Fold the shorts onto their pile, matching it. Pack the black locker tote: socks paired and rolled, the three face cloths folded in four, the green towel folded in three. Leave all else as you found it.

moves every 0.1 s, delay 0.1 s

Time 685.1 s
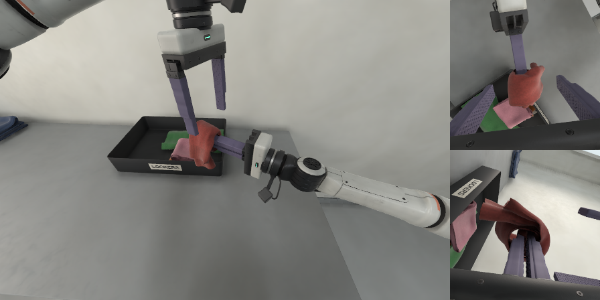C543 R486568335412500547494401488005e612567269 L489550331506600498452501412112e422507299 E506543

L489503506500500501504
L488504506
L488505507
L489506507
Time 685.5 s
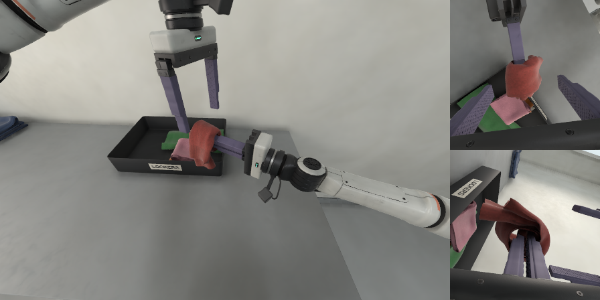C543 R486568335412500547494401488005e612567270 L483552335505600497452500412116e418509299 E506543

L490507506
L493505504
L496503502e495499498
L498502501
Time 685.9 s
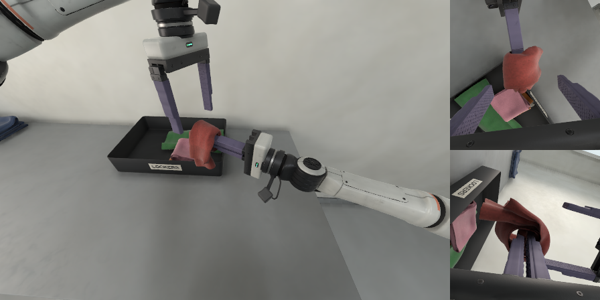C543 R486568335412500547494401488005e612567269 L479554337505600497452500412116e417510299 E506543

hold
hold
hold
hold
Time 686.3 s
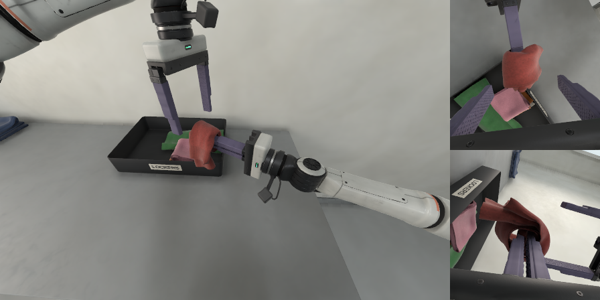C543 R486569335412500547494401488005e612567269 L479555337505600497452500412116e416510299 E506543

hold
hold
hold
L500502500
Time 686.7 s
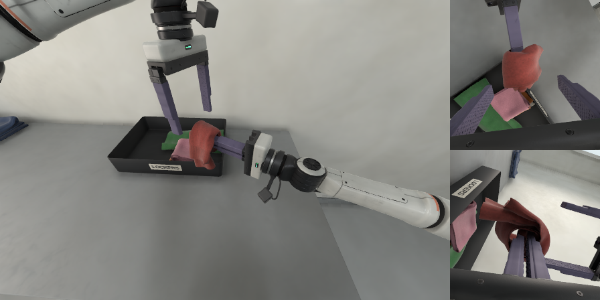C543 R486569335412500547494401488005e612567269 L479555337505600497452500412116e416510299 E506543

L500505500
L500509500501500500500
L501512500501500501500
L501514499
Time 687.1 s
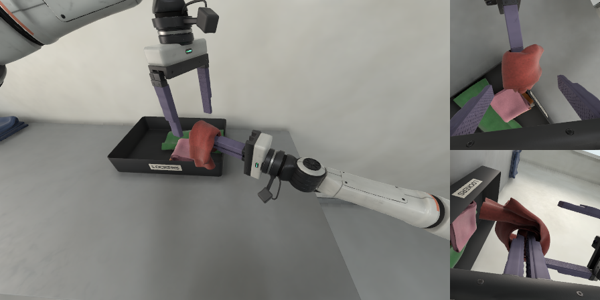C543 R486569335412500547494401488005e612567269 L479558337505600498452500412116e415511299 E506543

L501516499501500501497
L501516500501500501500
L501515500
L501514500501500501500
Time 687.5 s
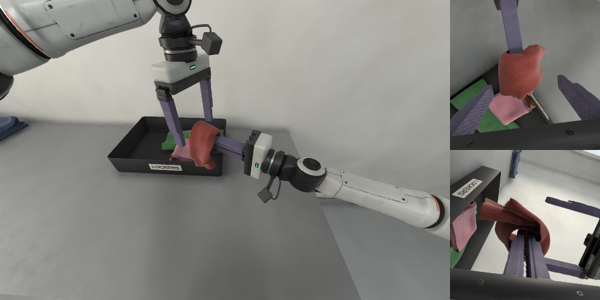C543 R486569335412500547494401488005e612567269 L479564337503600498452500412116e414514300 E506543

L501514500501500501497
L501515500e500503501
L501516500500500501500
L500515500
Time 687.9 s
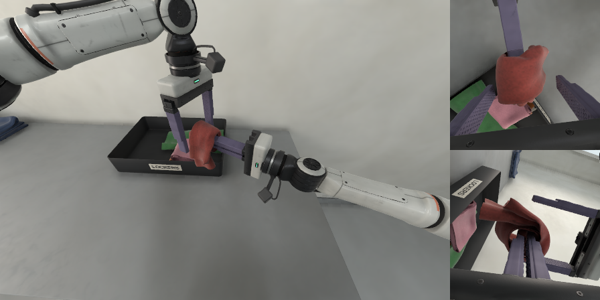C543 R486568335412500547494401488005e612567269 L480570337502600499452501412111e414516300 E506543

L501515500
L500514499501500501500
L500511500501500501497
L501508500
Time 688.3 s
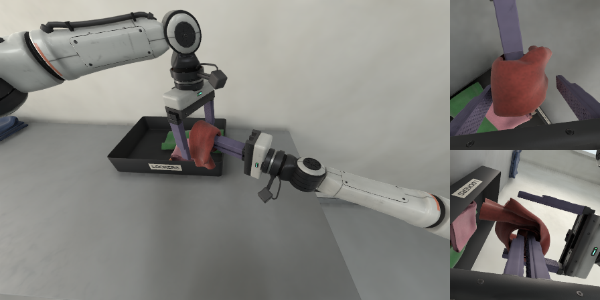C543 R486568335412500547494401488005e612567269 L480578336500600500452501412111e414519301 E506543

L501505500
L500503500
hold
hold
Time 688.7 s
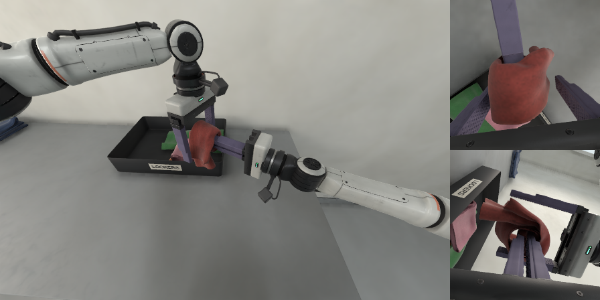C543 R486568335412500547494401488005e612567269 L480580337501600500452500412108e414519301 E506543

L500499500500500500486
hold
L501500501500500500486
L501500501
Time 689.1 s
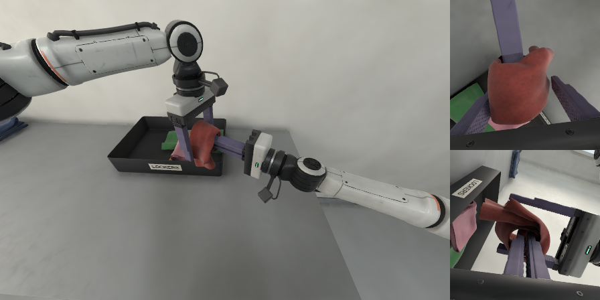C543 R486568335412500547494401488005e612567269 L480579337501600500452500412083e414519301 E506543

hold
L500500501500500500490
L500500501500500500490
L501500501500500500494
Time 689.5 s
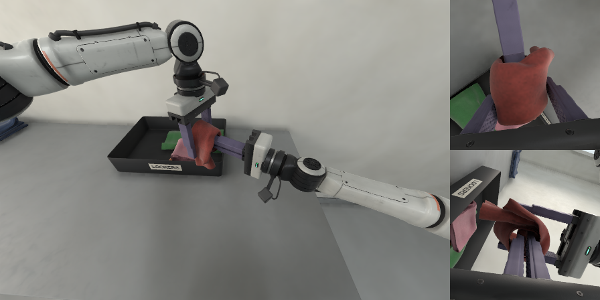C543 R486568335412500547494401488005e612567269 L480580337501600500452500412070e414520302 E506543

hold
L500500500500500500490
L500500500500500500490
L500500501500500500490
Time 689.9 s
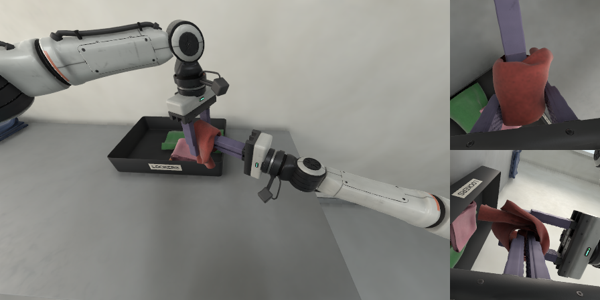C543 R486568335412500547494401488005e612567269 L481580337501600500452500412054e415520302 E506543

L501500501500500500490
L501500501500500500490
L500500500500500500490
hold
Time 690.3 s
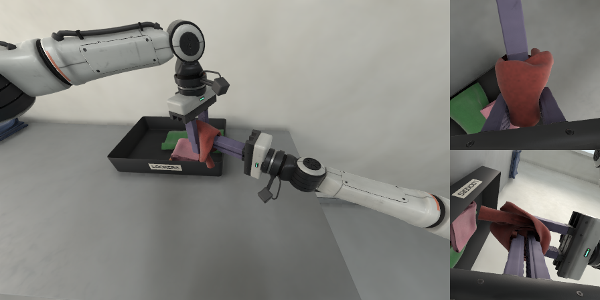C543 R486568335412500547494401488005e612567269 L481580338501600500453500412035e415520302 E506543

L500500500500500500490
hold
L501500500
L501500500500500500490
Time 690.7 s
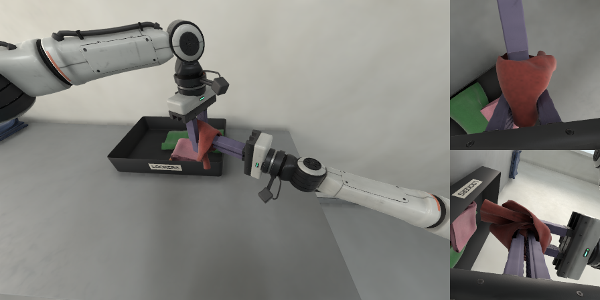C543 R486568335412500547494401488005e612567269 L481580338500600500453500412029e415520302 E506543

L501500500500500500490
L502500499500500500490
hold
hold
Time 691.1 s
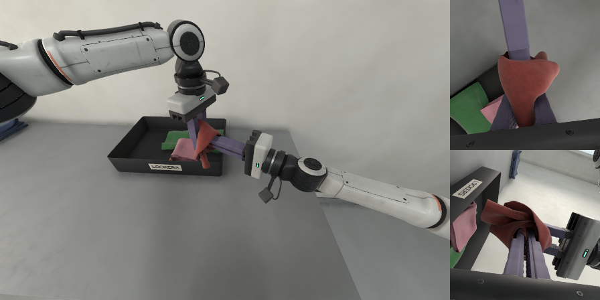C543 R486568335412500547494401488005e612567269 L480580338500600500453500412021e415520302 E506543

L502500498501501500490
L502500498501501500490
L502500498500500500490
L502500498500500500490
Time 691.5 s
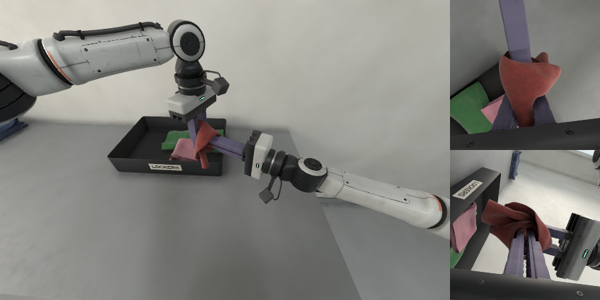C543 R486568334411500546494401488005e612567269 L480580338500600500452500412018e415520302 E506543

L502500498500500499491
L502500498500500499491
L502500498500500500491
hold
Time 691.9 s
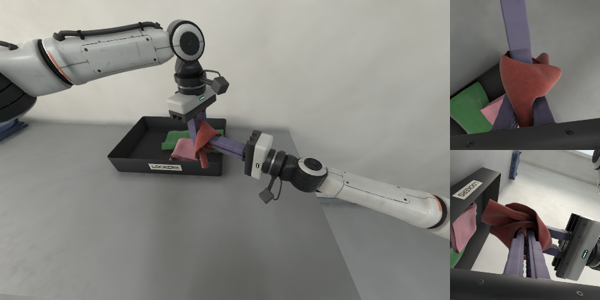C543 R486568334411500546494401488005e612567269 L480580338500600500453500412018e415520302 E506543

L502500498
hold
R499499503500501501507
L501500498
L500500499
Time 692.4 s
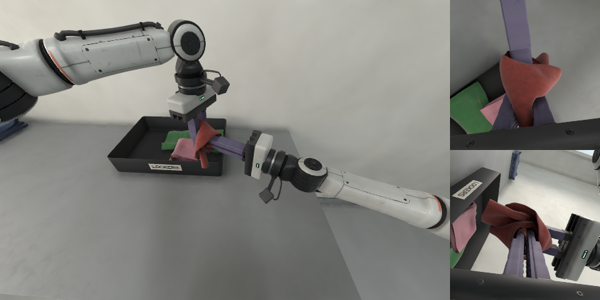C543 R486568334411500546494401488005e612567269 L480579338500600500453500412018e415520302 E506543

hold
L501501498501501500492
L501501498501501500492
L501501498500500500492
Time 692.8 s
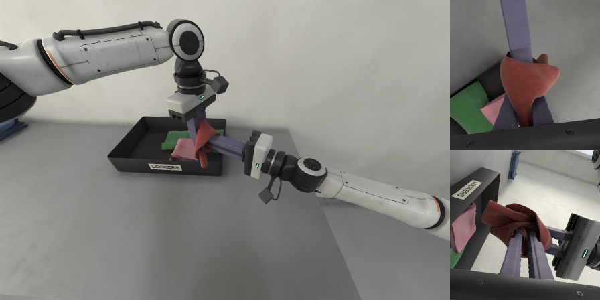C543 R486568334411500546494401488011e612567269 L480579339500600500453500412017e415520302 E506543

hold
L500501499
L499501499
L498501500
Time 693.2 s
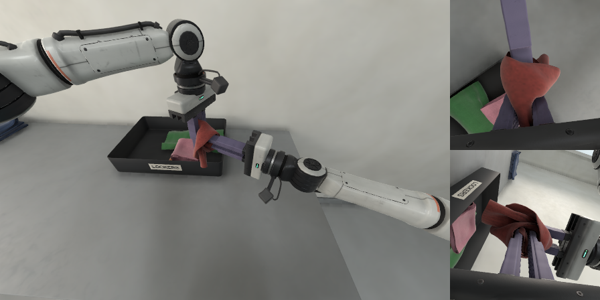C543 R485568335411500546494401488011e612567269 L480579339500600500453500412017e415520302 E506543

L497501500
L496501501
L495500502
R501500501 L495500503
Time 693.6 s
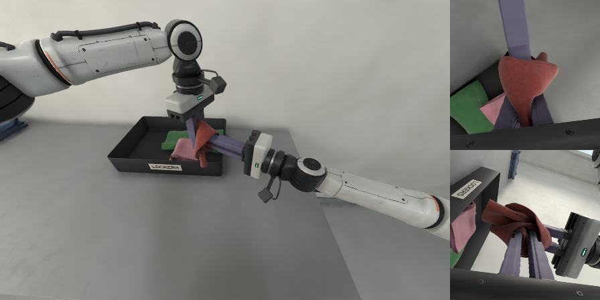C543 R485568335412500547494401488012e612567269 L479579339500600500453500412016e414520302 E506543

L494500503
L494501503
L494500503
L493500504e496498498
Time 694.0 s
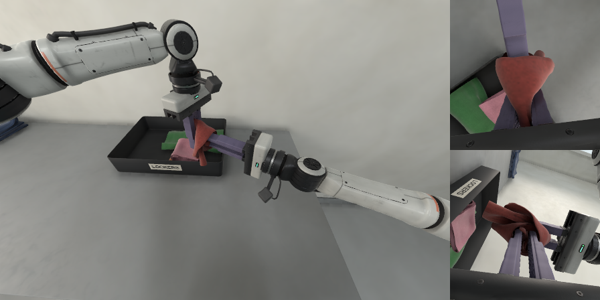C543 R486568335412499547494401488012e612567269 L477580340500600500453500412015e413520301 E506543

L492499504e495497497
L491499505
L490500506
L490500506
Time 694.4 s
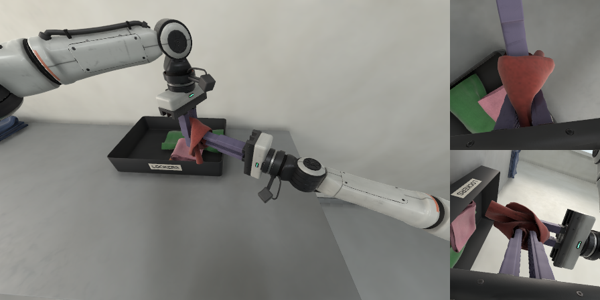C543 R486568335412499547494401488012e612567269 L472579342500600500453500412015e410520300 E506543

L490500506
L490499505
L491499505
L493500504
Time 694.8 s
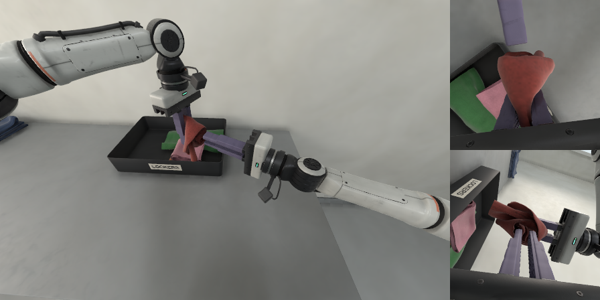C543 R486568335412499547494401488012e612567269 L468579345500600500453500412015e408520299 E506543

L495500503
L497500502
L498500501
hold
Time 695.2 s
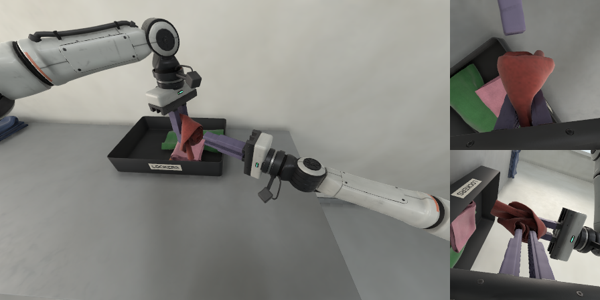C543 R486568335412499547494401488012e612567269 L466579346500600500452500412015e408521299 E506543

hold
hold
hold
R500500500500500499500 L499500501
R501500500501501498505 L496500502
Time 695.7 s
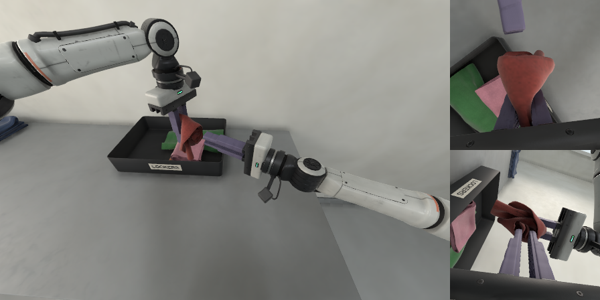C543 R486568335412500547494401488012e612567269 L466579346500600500452500412015e408521299 E506543

R502500499502501498500 L493500504501499500500
R503500498502500498511 L490500506502498499500
R504500498503500498500 L487500509503498499500
R504500498504501497518 L484500510503498500500
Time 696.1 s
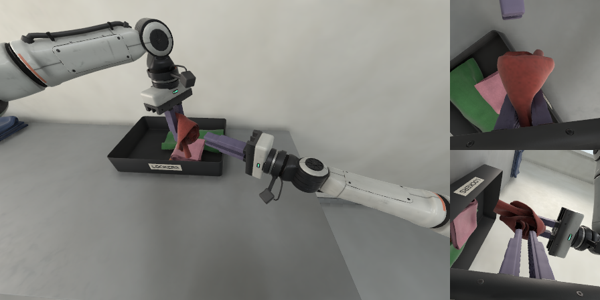C543 R487568335412501548491402485023e613565269 L461579349501600503454503411015e405521298 E506543

R505500498505501497500 L482500511503497500500
R506500497505501496508 L480500513503496500500e491498495
R507500497506502496500 L478501514503496500500
R507500497507502495508 L478500515504496499500
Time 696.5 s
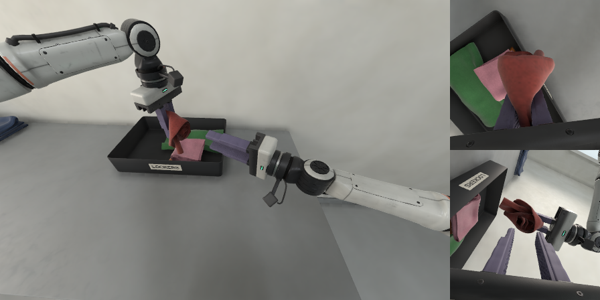C543 R490568333414502550485404477038e616564267 L452580354501600507459507409015e401522296 E506543

R507501496507501495500 L477501516504496499500
R509500496507501494509 L476501516504496500500
R509500495507502494500 L477501516505496500500
R509500495508502494507 L477500517505496499500
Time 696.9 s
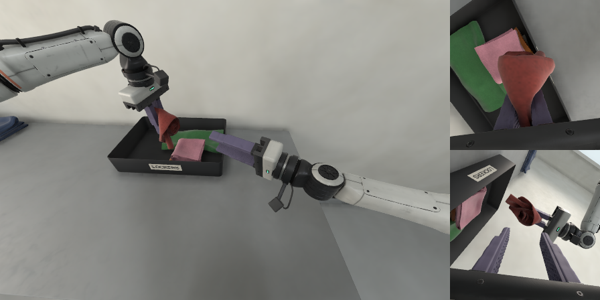C543 R493569331415504553476409467055e619561265 L442580361501599513465513407015e396524293 E506543

R510500495509501493500 L477500517505496499500
R510501496509501493507 L479501516505496499500
R510501495509502493500 L481501515504496499500e494500495
R511500495509502493506 L482501515504496499500
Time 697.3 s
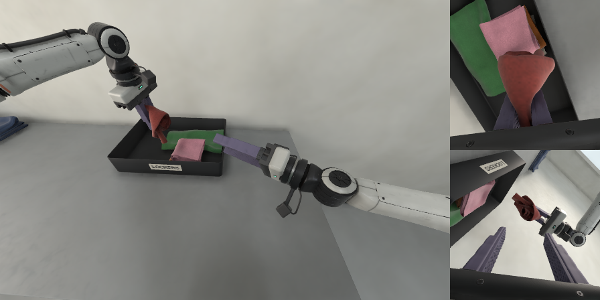C543 R498569329417505555465417455069e622557262 L432581368502598519470519406015e393524291 E506543

R511500494509501492500 L483501516505496499500
R511500495509502492504 L483503516505496499500
R511500495509502492500 L482504517505496499500
R511501495509501492500 L483504518506496499500
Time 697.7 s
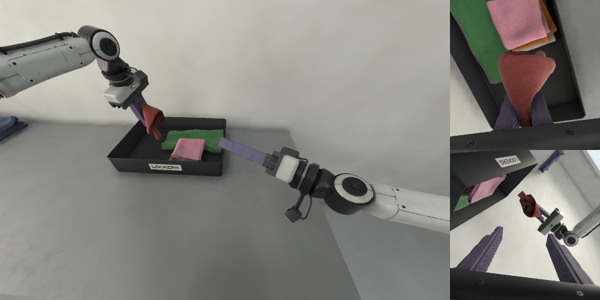C543 R503569327419507558455429446079e626553258 L425582375502597526476525406015e392526291 E506543

R511501494509501492500 L483505518506496499500
R511500494509501491500 L483507519506496498500
R512500495509502491500 L482508520506496498500
R511500495508502492500 L482509520506496498500
